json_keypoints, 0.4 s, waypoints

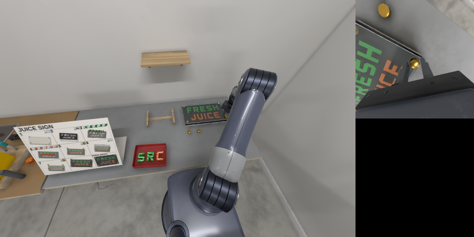R 520 -297 58, 0 0 -100, -69 -72 0, 32. Base. Head -8 52. Camera 16 142 749, 61 -8 -79, -14 -99 0
{"arm": {"points": [519.7, -296.6, 177.8, 537.8, -277.9, 57.8, 501.8, -315.4, 57.8]}, "base": [0.0, 0.0, 0.000], "head": [-0.139, 0.909]}

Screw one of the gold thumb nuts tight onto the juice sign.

{"arm": {"points": [519.9, -296.6, 177.8, 533.0, -283.0, 57.8, 506.8, -310.4, 57.8]}, "base": [0.0, -0.1, 0.000], "head": [-0.138, 0.909]}
